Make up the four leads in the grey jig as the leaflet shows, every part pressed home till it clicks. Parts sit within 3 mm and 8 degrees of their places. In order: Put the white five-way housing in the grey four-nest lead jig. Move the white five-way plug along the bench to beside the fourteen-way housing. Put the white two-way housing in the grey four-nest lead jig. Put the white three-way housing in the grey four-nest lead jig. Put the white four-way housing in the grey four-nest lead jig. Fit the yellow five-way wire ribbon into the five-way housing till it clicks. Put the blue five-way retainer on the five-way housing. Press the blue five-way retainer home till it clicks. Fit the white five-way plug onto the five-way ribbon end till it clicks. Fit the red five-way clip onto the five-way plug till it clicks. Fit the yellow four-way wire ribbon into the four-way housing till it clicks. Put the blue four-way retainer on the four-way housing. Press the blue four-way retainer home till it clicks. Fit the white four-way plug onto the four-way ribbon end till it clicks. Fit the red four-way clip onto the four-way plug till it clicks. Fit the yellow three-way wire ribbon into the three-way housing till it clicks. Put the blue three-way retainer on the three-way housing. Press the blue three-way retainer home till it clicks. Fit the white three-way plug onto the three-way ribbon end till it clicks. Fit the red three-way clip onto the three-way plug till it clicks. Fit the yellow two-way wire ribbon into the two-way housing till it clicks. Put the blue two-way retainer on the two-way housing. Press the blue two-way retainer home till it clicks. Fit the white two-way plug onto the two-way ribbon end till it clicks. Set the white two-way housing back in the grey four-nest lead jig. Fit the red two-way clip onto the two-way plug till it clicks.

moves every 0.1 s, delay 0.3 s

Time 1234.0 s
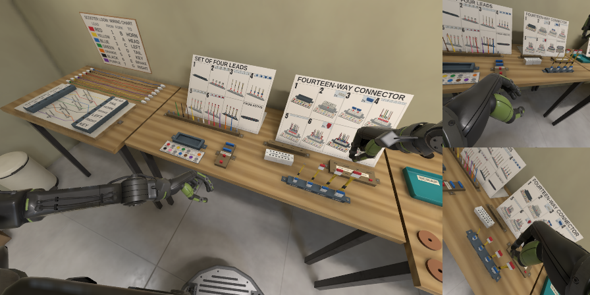C549 R597601332500600502497498600000t515540623i517551626m507544569r490542561l478540555e632552238 L484635321566572480467504406024t515473624i524434625m506434625r490460566l478461559e379578279 E506549

R512503493500517500500 L462526497505502518500
R511503493500515500500t501504499 L462527498505501518500
R509502494500512500500 L463528497506501518500
R506501495500509500500 L463528498506501518500
L464527498506501517500
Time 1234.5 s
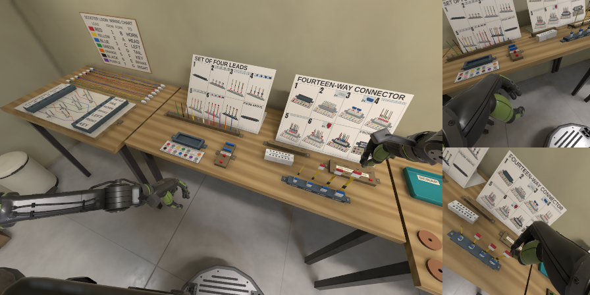C549 R605604329499600502532498595000t515540624i517552626m507544569r490542561l478540555e633553235 L460650320534593489464502407024t515473624i524434625m506434625r490460566l478461559e374570273 E506549

R500499499 L467525497506501516500
L472520497505500513500
L480515498503500510500
R500499499 L489508499e501500503
hold
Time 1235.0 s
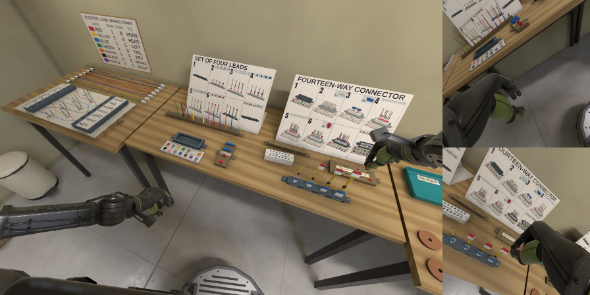C549 R607604328499600502539498592000t515540624i517552626m507544569r490542561l478540555e633553235 L440664320505600499462501407024t515473624i524434625m506434625r490460566l478461559e373572269 E506549

hold
hold
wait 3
L500500500
hold
Rt500503498
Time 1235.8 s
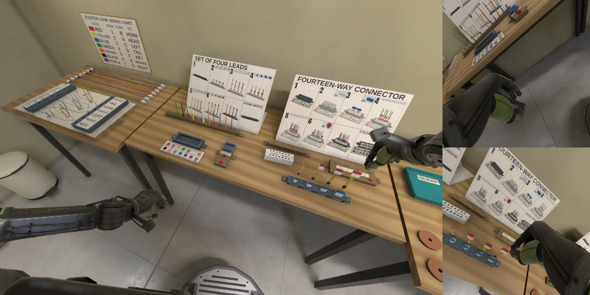C549 R607604328499600502539498592000t515540624i517552626m507544569r490542561l478540555e633553235 L438666320500600500462500407024t515473624i524434625m506434625r490460566l478461559e373572270 E506549

hold
hold
Rt500501499i501500500
Rt500490502i500514503m499499511
Rt500474504i501534503m498507534r500499501 L500499499
Rt500455501i504548498m499542552r500499503l500500502
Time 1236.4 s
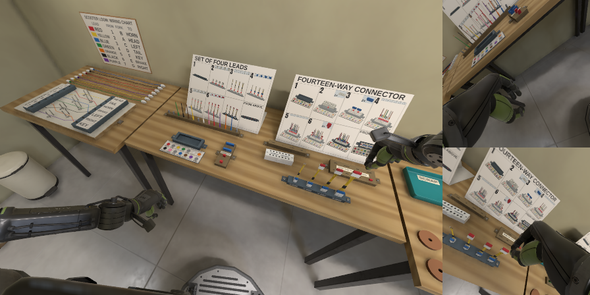C549 R607604328499600502539498592000t515540623i517552626m507544569r490542561l478540555e633553235 L438667320500600500462500407024t515473624i524434625m506434625r490460566l478461559e373573270 E506549

Rt501460498i505535497m500556542r500499505
Ri505519497m501546520
Rt500487497i503512497m502523503l500500502
Rm501513500
Rt500497499
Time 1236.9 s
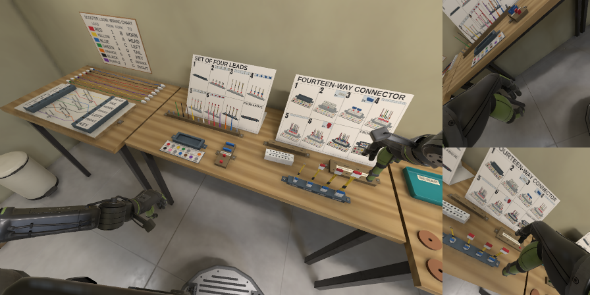C549 R607604328499600502539498592089t515492624i522600626m505593626r490540565l478540557e633553235 L438667320500600500462500407024t515473624i524434625m506434625r490460566l478461559e373573270 E506549

Ri500501500l501499501
R500500499t500512502i500484502m500489500
R500502499
R500503499t500515501i500488500m500489500
R499503499t500511500i500492499m500489500
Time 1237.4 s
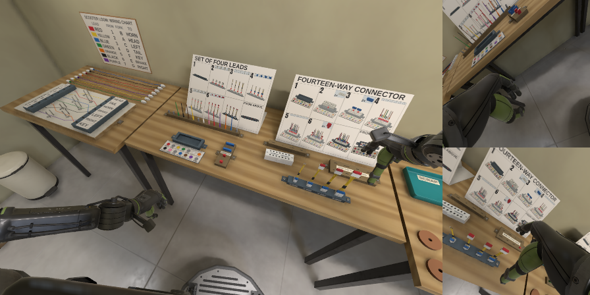C549 R607604328499600502539498592096t515490623i523602625m506603626r490540566l478539559e633553235 L438667320500600500462500407024t515473624i524434625m506434625r490460566l478461559e373573270 E506549

R499504499t500510500i500490500m500489500
R499504499t500511500i500488500m500488500
R500503499t500510500i500488500m500488500
R500503499t500509500i500488500m500488500
R500503499t500509500i500488500m500487500
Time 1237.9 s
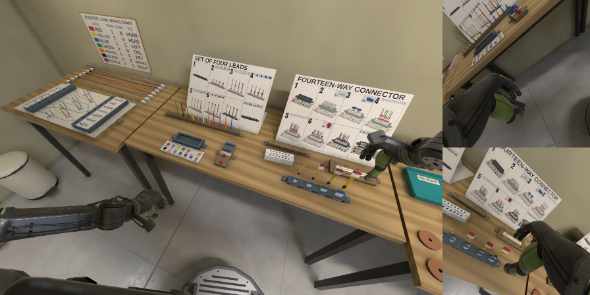C549 R607607328499600502539499592061t515508625i523583626m506585626r490540566l479539559e633553235 L438667320500600500462500407024t515473624i524434625m506434625r490460566l478461559e373573270 E506549

R500503499t500510500i500494500m500492500
R500504499t500510500i500495500m500494500
R499504499t500502499i500497499m500497499
R499504499t500507498i500494499m500493498r500500498l500500499
R500503499t500503499i500498499m500498499r501500500l501500500
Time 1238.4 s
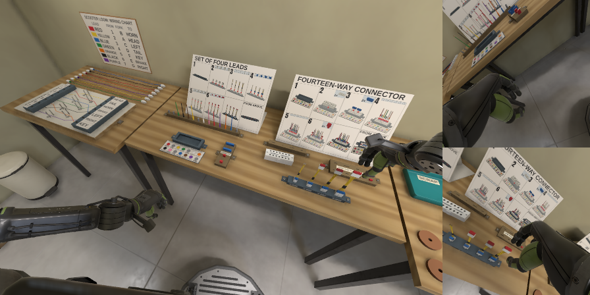C549 R607609328499600502539498592029t515523625i523567626m506568626r490540566l479539559e633553235 L438667320500600500462500407024t515473624i524434625m506434625r490460566l478461559e373573270 E506549

R500503499t501509498i500497499m500497499r500500499l500500499
R500503499t501513497i499495499m500496498r500500497l500500497
R500503499t500499501i500501501m500500501r500500501l500500501
R499503499t500501500i500500501m500499500r500501500l501500500
R499503499t499492502i501505501m500504502r500500502l500500502
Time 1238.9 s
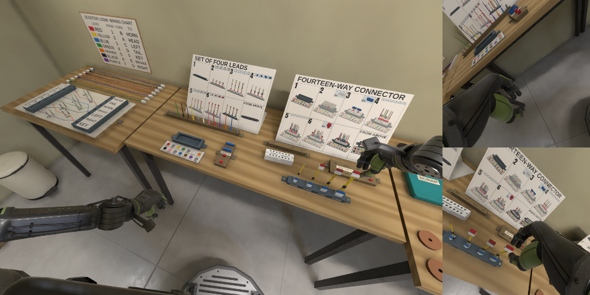C549 R607612328499600502539499592014t516532623i523561624m506562624r490540565l479539559e633554235 L438667320500600500462500407024t515473624i524434625m506434625r490460566l478461559e373573270 E506549

Rr500500501l500500501
hold
hold
hold
hold
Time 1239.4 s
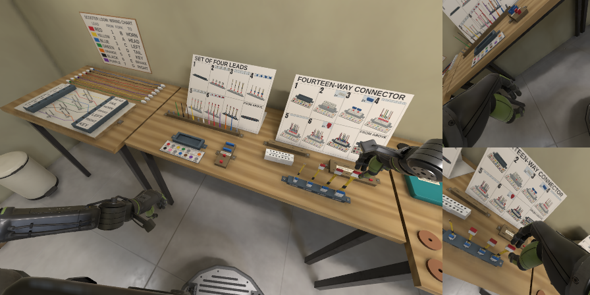C549 R607613328499600502539499592019t515530624i524564625m506564625r490540566l479539559e633554235 L438667320500600500462500407024t515473624i524434625m506434625r490460566l478461559e373573270 E506549

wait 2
R501500502496501500500
R502501506493501501500
R502503507494500501500e499498515
R502505505495500501500e499497511
R501507501e499501506
R499509498
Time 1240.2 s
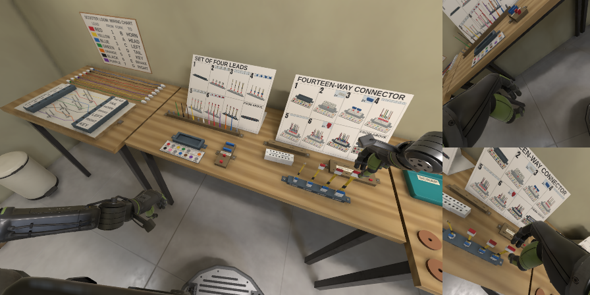C549 R609614329498600496539505592020t515529624i524564625m506564625r490540566l479539559e634555238 L439667318500600500463500407024t515473624i524434625m506434625r490460566l478461559e375573268 E506549

R499508498
R499507498
R500505499
hold
hold
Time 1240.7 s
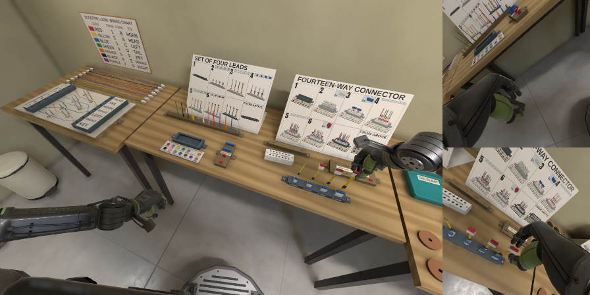C549 R608619330498600492540508591020t515529624i524564625m506564625r490540566l479539559e632555242 L438667320500600500462500407024t515473624i524434625m506434625r490460566l478461559e373573270 E506549

hold
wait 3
Rt500504500i500495500m500495500
hold
Rt500504500i500495500m500494500
Rt500503501i500495500m500494500
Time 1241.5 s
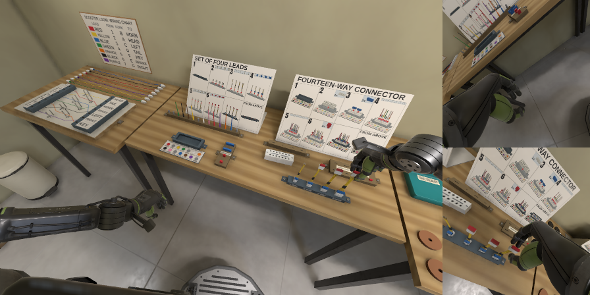C549 R608620330498600492540508591018t515530624i524563625m506563626r490540566l479539559e632555242 L438667320500600500462500407024t515473624i524434625m506434625r490460566l478461559e373573270 E506549

Rt500503501i500495500m500494500
Rt500504500i500495500m500494500
Rt500501500i500494500m500499500
Rt500505498i499499499m500498498
Rt501511497i499497498m500495497r500500499l500500499
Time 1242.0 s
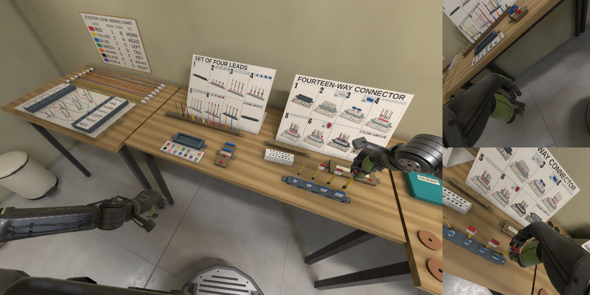C549 R608620330498600492540508591006t515534625i524556626m506555626r490540566l479539559e632555242 L438667320500600500462500407024t515473624i524434625m506434625r490460566l478461559e373573270 E506549

Rt502517494i498496497m499493496r500500497l501500497
Rt502517495i498494498m499492497
Rt501515495i498493498r500500497l501501497
Rm499492496r500500497l501500498
Rr500500497l500500498
